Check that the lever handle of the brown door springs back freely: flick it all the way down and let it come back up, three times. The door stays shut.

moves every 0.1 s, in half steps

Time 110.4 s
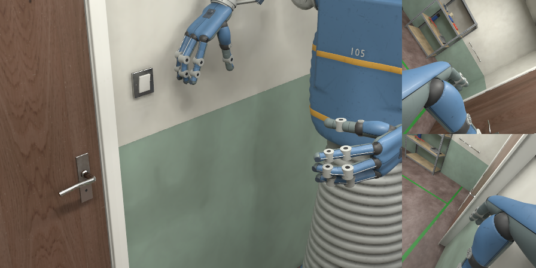C523 R503651735500600500428500430153t526483696i537667699m507668700r478668694e565492800 L575658602405503531530486594154t526517696i537333699m507332700r478331694e691561601

R501498503 L501496503
R494494487495500504500
R485488463490500508500
R471482432482500515500
R458476406474500520500
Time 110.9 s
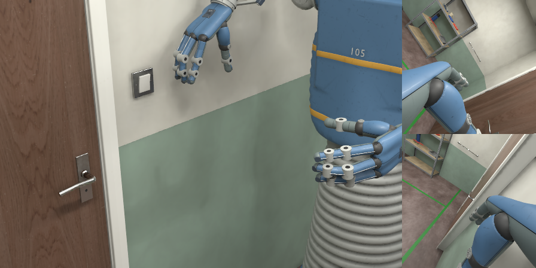C523 R501650730496600496428495430153t526483696i537667699m507668700r478668694e565492797 L575658602405503531530486594154t526517696i537333699m507332700r478331694e691561601

R449474389470500524500
R446472380466498526500
R444472379463498527500
R445472377462498529500 L501496505
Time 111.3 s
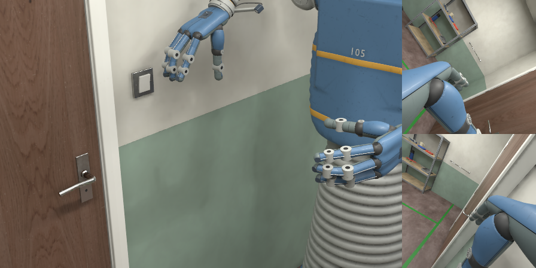C523 R492646710484597480431474433153t526483696i537667698m507668700r478668694e560496786 L575658601405503531530485594154t526517696i537333699m507332700r478331694e691561601

R445472377464502530500
R446472375467504529500
R444470374469506528500
R445470372472510528500
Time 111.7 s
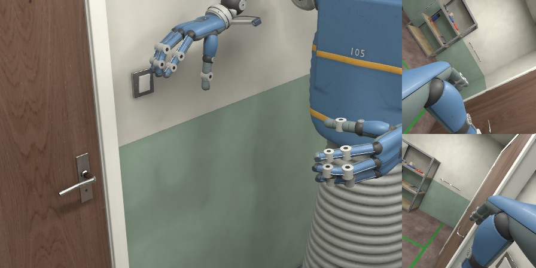C523 R483641690469588464435453440153t526483696i537667698m507668700r478669694e556502770 L575658602405503531530485594154t526517696i537333699m507332700r478331694e691561601

R442468373476514525500
R442466373480518523500 L500496504
R440464374481520521500e513564392
R438460373483524520500e501564408
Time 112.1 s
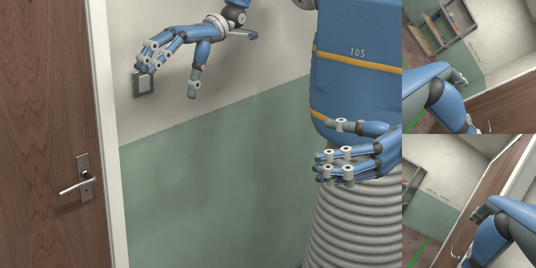C523 R472636669456579458437439452153t526483696i537667698m507668700r478669694e559511752 L575658602405503531530485594154t526517696i537333699m507332700r478331694e691561601

R435460374486528520500e484564421
R435458374487530518500e472568430
R435456374490532517500e452574439
R433456377490534517500e448584439
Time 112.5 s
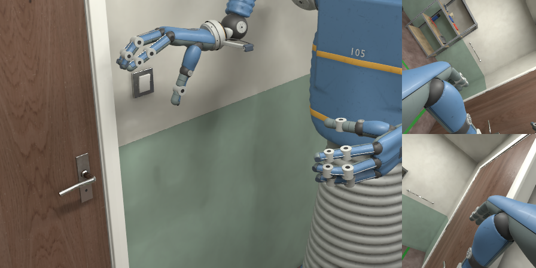C523 R462630648442572461437431466153t526483696i537667698m507668700r478669694e557519742 L575658602405503531530485594154t526517696i537333699m507332700r478331694e691561601

R430454378491536516500e440596437
R428454378493536517500e448610427
R430454382494534515500e441622430
R432456390495530513500e452630428
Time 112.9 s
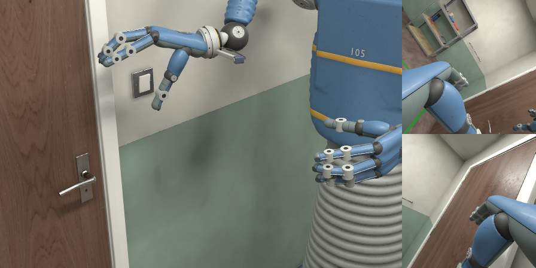C523 R450623629430566472437425481153t526483696i537667698m507668700r478669694e550532733 L575658602405503531530485594154t526517696i537333699m507332700r478331694e691561601

R438458401494526510500
R443460415493522508500
R456466432493516508500
R472474458
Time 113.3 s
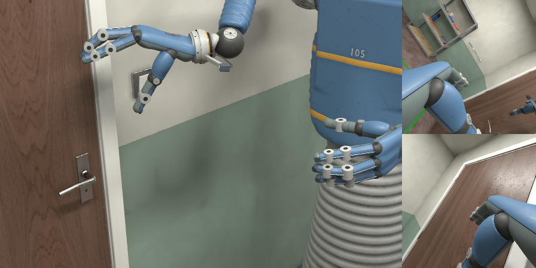C523 R440618614425564483437423492153t526483696i537667698m507668700r478669694e546549723 L575658602405503531530485594154t526517696i537333699m507332700r478331694e691561601

hold
R495490497
R498492503498498503500
hold
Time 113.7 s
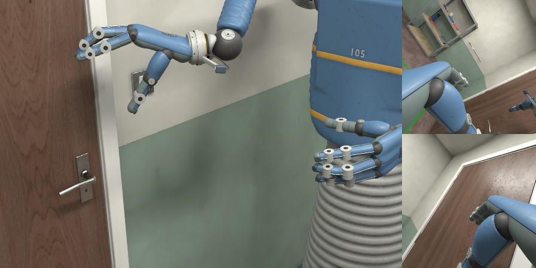C523 R439616611423562483438422494153t526483696i537667698m507668700r478669694e546553721 L575658602405503531530486594154t526517696i537333699m507332700r478331694e691561601

hold
R500498504
hold
hold
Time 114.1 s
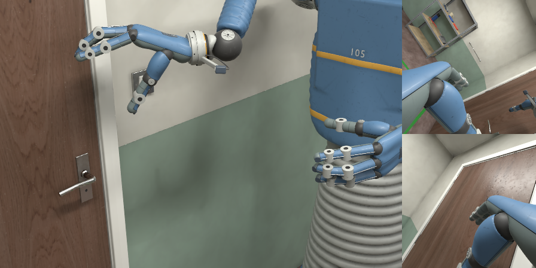C523 R438616611423562483438422493153t526483696i537667698m507668700r478669694e546553721 L575658602405503531530486594154t526517696i537333699m507332700r478331694e691561601

R499494509
R500492512
hold
hold
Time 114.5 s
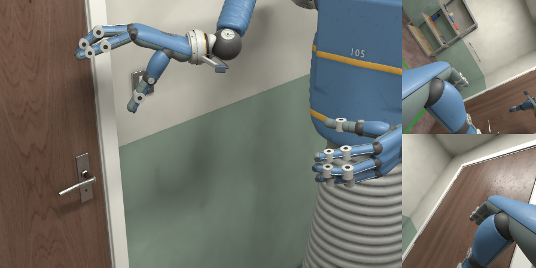C523 R438616612423562483438421493153t526483696i537667698m507668700r478669694e546553722 L575658602405503531530486594154t526517696i537333699m507332700r478331694e691561601

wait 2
R501498505
R501502505 L501502503
R501510505e495540488 L500510504e492520498
R501520505e495552488 L500520504e492530498
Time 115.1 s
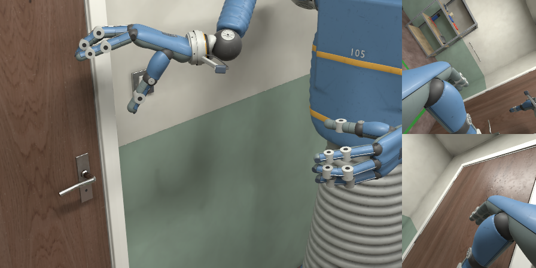C523 R438617612423562483438421493153t526483696i537667698m507668700r478669694e546553722 L575659602405503531530486594154t526517696i537333699m507332700r478331694e691562601

R501530505e494562490 L500530504e494540499
R500538504e494570490 L501536503e494548499
R500546504e494576490 L501544503e492554498
R500554504e493584489 L502554504e490564497
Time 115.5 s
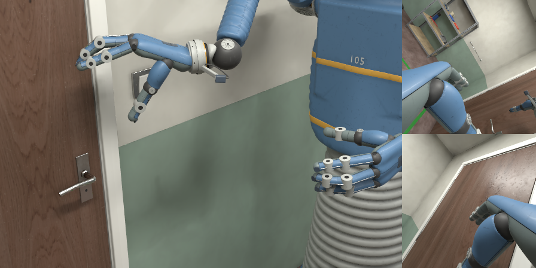C523 R438623612423562483438422493153t526483696i537667698m507668700r478669694e546559721 L575666602405503531530486594154t526517696i537333699m507332700r478331694e691567601

R501564505e494590487 L502564504e489572496
R501566505e494592487 L500566504e489576496
R501562505e494590490 L500560504e490570497
R501558505e494588490 L500558504e492568498
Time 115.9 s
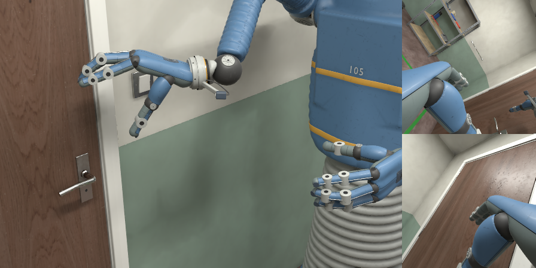C523 R438634612423562483438421493153t526483696i537667698m507668700r478669694e546569721 L575676602405503531530486594154t526517696i537333699m507332700r478331694e690578601

R501558505e494588490 L501558503e492566498
R501558505e494588490 L501558503e492566498
R500558504e493588489 L501558503e492566498
R500554504e494586490 L501554503e492562498
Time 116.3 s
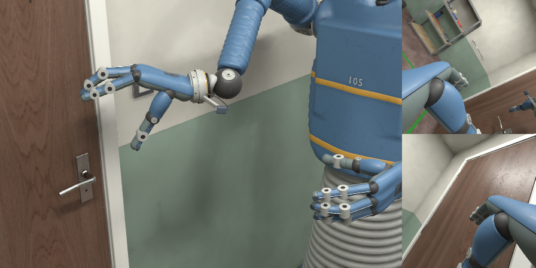C523 R438644612423562483438421493153t526483696i537667698m507668700r478669694e546578721 L575686602405503531530486594154t526517696i537333699m507332700r478331694e690588601

R500554504e493584491 L500554504e492564498
R501552505e493582491 L500552504e494562499
R501552505e493582491 L500550504e494560499
R501552505e494582490 L501550503e494560499
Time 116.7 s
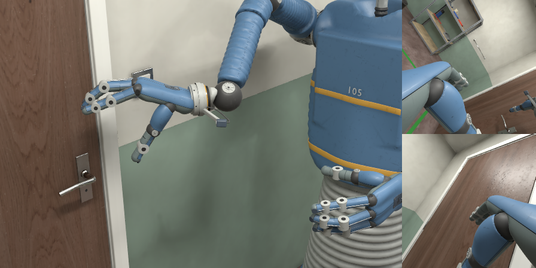C523 R438652612423562483438421493153t526483696i537667698m507668700r478669694e546587721 L575695602405503531530486594154t526517696i537333699m507332700r478331694e690597601

R500550504e494582490 L501550503e493560500
R500554504e494584490 L501554503e491564499
R500554504e494584490 L501554503e492564498
R501554505e494582490 L501554503e492564498
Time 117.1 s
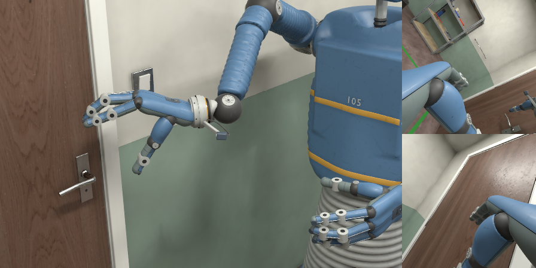C523 R438661612423562483438422493153t526483696i537667698m507668700r478669694e546596721 L575703602405503531530486594154t526517696i537333699m507332700r478331694e690605601

R501552505e494582490 L501552503e494562499
R501554505e494584490 L501554503e494564499
R500558504e494586490 L501558503e492566498
R500558504e494586490 L501556503e492566498
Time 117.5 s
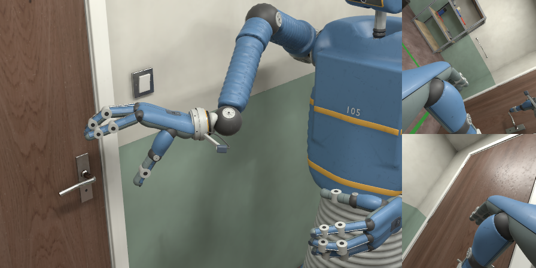C523 R438670612423562483438421493153t526483696i537667698m507668700r478669694e546605721 L575713602405503531530486594154t526517696i537333699m507332700r478331694e690614601

R501554503e493584491 L500554504e494564499
R502554504e493584491 L500554504e494564499
R501554505e495584492 L500554504e494564499
R501558505e494586490 L501558503e492568498
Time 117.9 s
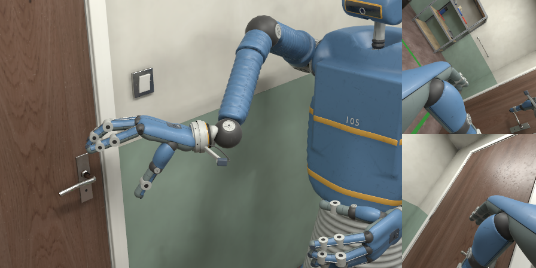C523 R438679612423562483438421493153t526483696i537667698m507668700r478669694e546615721 L575722602405503531530486594154t526517696i537333699m507332700r478331694e690623601

R500558504e494586490 L501558503e492568498
R501556503e494584490 L501556503e492566498
R501554503e496582491 L501554503e494562499
R500556504e496582491 L501554503e494564499
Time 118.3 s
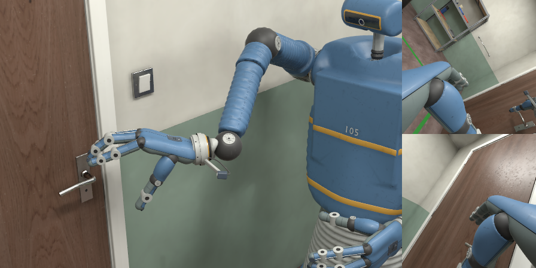C523 R438689612423562483438421493153t526483696i537667698m507668700r478669694e546624721 L575731602405503531530486594154t526517696i537333699m507332700r478331694e690633601

R501556505e495582492 L501554503e494564499
R500558504e493584491 L501558503e492566498
R500556504e493582491 L501556503e492564498
R500554504e493580491 L501554503e492562498
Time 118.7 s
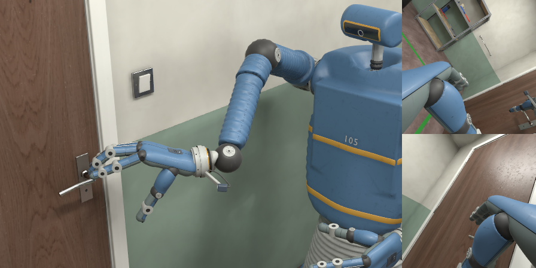C523 R438698612423562483438421493153t526483696i537667698m507668700r478669694e546634721 L575740602405503531530486594154t526517696i537333699m507332700r478331694e690642601

R500550504e495578492 L501550503e494560499
R501544505e497576494 L501546503e497556501
R502538504e497572494 L501538503e499550502
R502530504e497562494 L501530503e499540502
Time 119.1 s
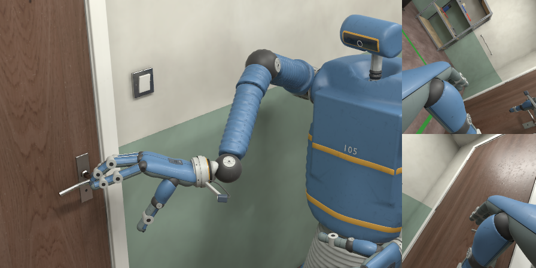C523 R438706612423562483438421493153t526483696i537667698m507668700r478669694e546642721 L575748602405503531530486594154t526517696i537333699m507332700r478331694e690650601

R501520503e495550492 L501520503e496530500
R500510504
hold
hold
hold
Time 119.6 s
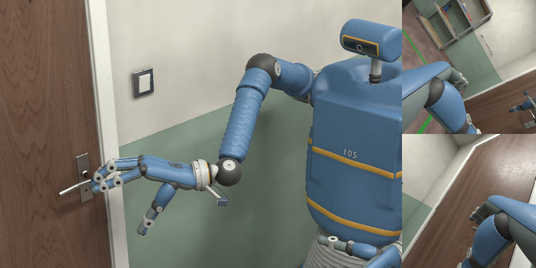C523 R438708612423562483439421493153t526483696i537667698m507668700r478669694e546645721 L575750602405503531530486594154t526517696i537333699m507332700r478331694e691653601

hold
Rt517511503i501508497m500503500
Rt568551498i503523490m500517497r499509497
Rt595599474i506544474m500540492r497519493
Rt574634441i509553460m501562472r494546477
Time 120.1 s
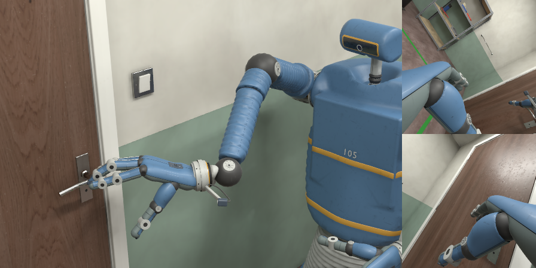C523 R438708612423562483439421494134t593528695i540689689m507687697r477677691e546645721 L575750602405503531530486594154t526517696i537333699m507332700r478331694e691653601

Rt504635425i507536470m501556467r494542476
Rt468591446i504518482r495537473
Ri501507492m500514487r497521481
Rt483512494r498512488
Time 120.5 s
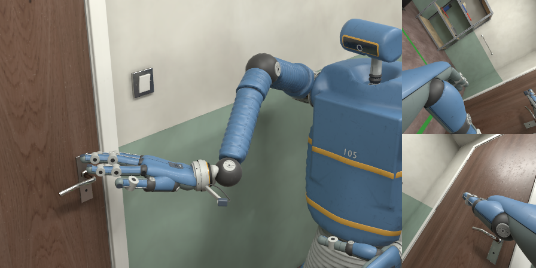C523 R438708612423561483439421494044t598662620i546721664m508743665r470727660e546645721 L575750602405503531530486594154t526517696i537333699m507332700r478331694e691653601

R498498503t495502499m500502498
R469500501i501505494
R434504498t499501499i501505494
R397516497501500498500
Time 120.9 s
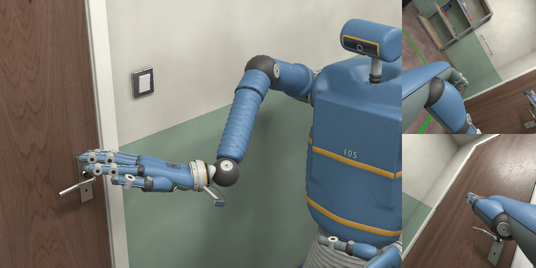C523 R435708611423562483438422493044t593665619i547725660m508745663r469731655e544648721 L575750602405503531530486594154t526517696i537333699m507332700r478331694e691653601

R379532496i500505494
R385550497i500506493
R407566501500498500500i500504495
R448576509507498492500i501504495
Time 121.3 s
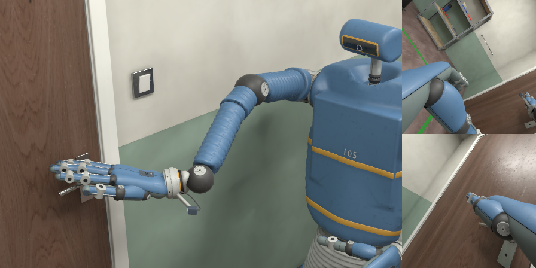C523 R417716610425565485436424492046t592665619i547731653m508745663r469731655e536664720 L575750602405503531530485594154t526517696i537333699m507332700r478331694e691653601

R487580522517498482500i500500499
R521574543533498468500 L501496503
R545568561546498453500i500499501
R562562572555498442500i500498502
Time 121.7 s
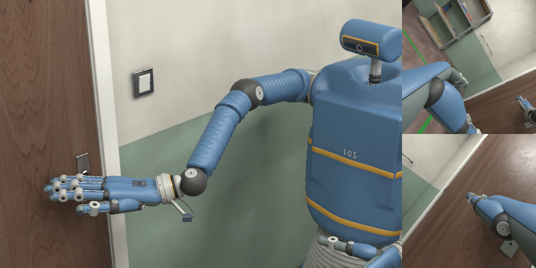C523 R417727615434575495427434481046t592665619i547731652m508745663r470734652e532665722 L575750602405503531530486594154t526517696i537333699m507332700r478331694e691653601

R576566584557500434500r499497504
R581562587555502435500r498495506
R570552574537502450500
R552544554519504467500r496494508
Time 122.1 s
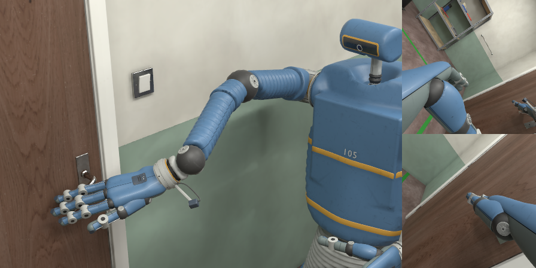C523 R429734628460589523412469463045t592665619i547728654m508745663r472738646e529660726 L575750602405503531530485594154t526517696i537333699m507332700r478331694e691653601

R533540535r496490513
Rr496487517
R515542523r496483522
Rr496481524
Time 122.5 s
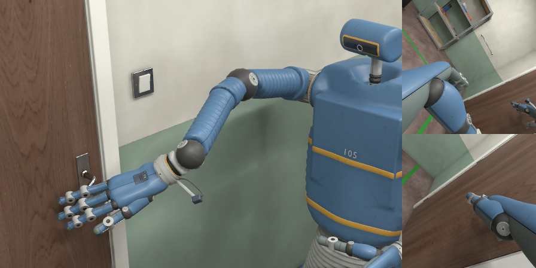C523 R432734630463588529412476459045t592665619i547728654m508745663r470742640e529659727 L575750602405503531530486594154t526517696i537333699m507332700r478331694e690653601

Rr497479526
R513542517r497478527
R507538511481514496500r497476528
R478520482460514516500r497475530
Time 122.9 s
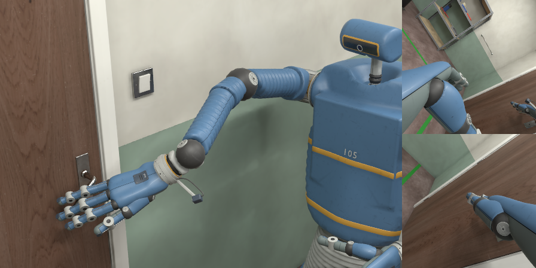C523 R432734630463588529412477458045t592665619i547728654m508745663r469740643e529659727 L575750602405503531530486594154t526517696i537333699m507332700r478331694e690653601

R443502450438512538500r498474530
R420478427421512556500r498476526
R417446423416508564500
R424420428416504564500r497485512
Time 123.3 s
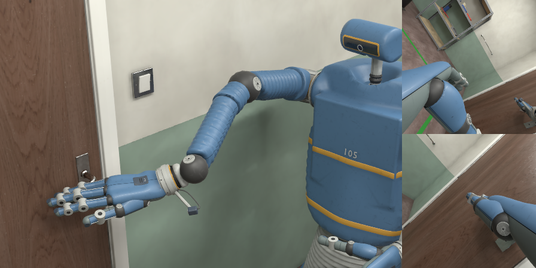C523 R421729619440580506422444472045t592665619i547729654m508745663r470719668e531662724 L575750602405503531530486594154t526517696i537333699m507332700r478331694e691653601

R446420438429500553500r497491508
R471442455452498534500r499496504
R496482479480498511500r501507494
R520526505504500489500r503514487
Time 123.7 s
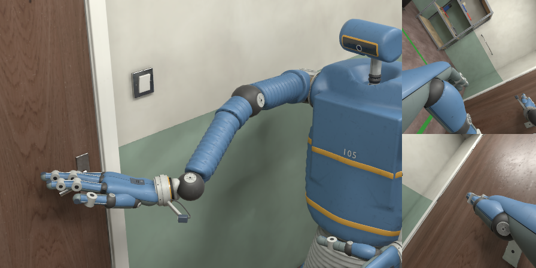C523 R412720610424564485437423492045t592665619i547729654m508745663r467713674e534671720 L574750602405503531530485594154t526517696i537333699m507332700r478331694e690653601

R536558533527500470500r503514487
R547570553541500454500r501511488
R552564570551500444500r500508491 L497498505
R565564578555500437500
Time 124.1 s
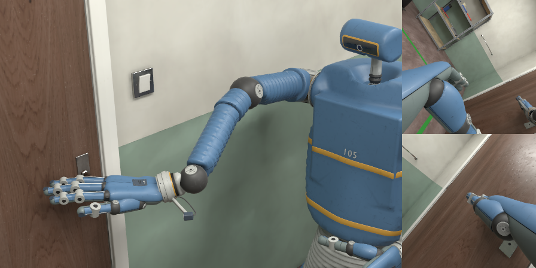C523 R419728616437578499424438478045t592665619i547729654m508745663r471733653e532664723 L575750602405503531530486594154t526517696i537333699m507332700r478331694e691653601

R574560588556502433500 L498498503
R572550579545502443500r497496505
R557540561526504460500r496495507
R536532542509506477500r495494507
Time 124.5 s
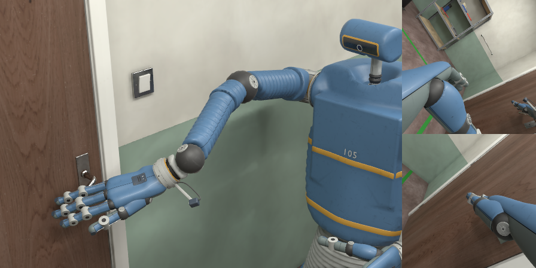C523 R430734628461589524412472462045t592665619i547729654m508745663r472739644e529661726 L575750602405503531530486594154t526517696i537333699m507332700r478331694e691653601

R520532528r495489514 L501496503
R511534525r495487517 L500496504
Rr495483521
R492520502475510506500r495481523
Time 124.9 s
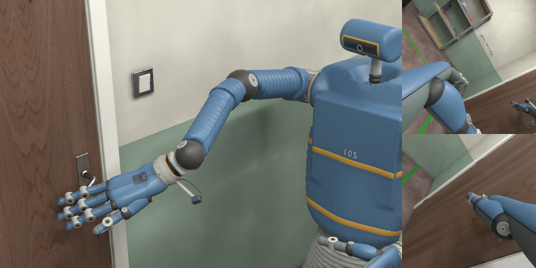C523 R431734630463589528412476460045t592665619i547729654m508745663r470742640e529660726 L575750602405503531530485594154t526517696i537333699m507332700r478331694e691653601

R462504470454510526500r495480525 L501496503
R432486442435510548500r495481523
R420460427422510561500r495484518
R422430428419508563500
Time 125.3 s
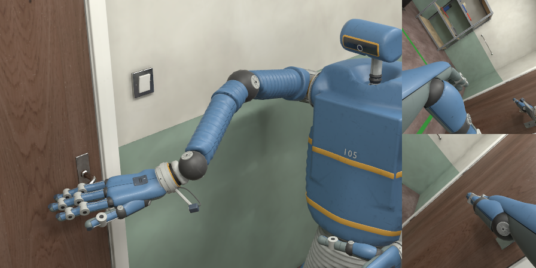C523 R423731621445583510419450468045t592665619i547729654m508745663r469727660e530661725 L575750602405503531530486594154t526517696i537333699m507332700r478331694e691653601

R434416431421504563500
R457428447439500548500r498494506
Rr500502498 L499496502
R507496492491498504500r503509491 L502496501
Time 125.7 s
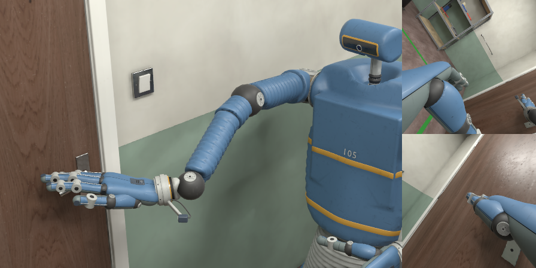C523 R412720611425564486436423491045t592665619i547729654m508745663r465719668e534672720 L574751602405503531530485594154t526517696i537333699m507332700r478331694e690653601

R527540518513498482500r504511489 L503496502
R540566542534500462500r503508491
R551570560547500449500
R558560571553500441500
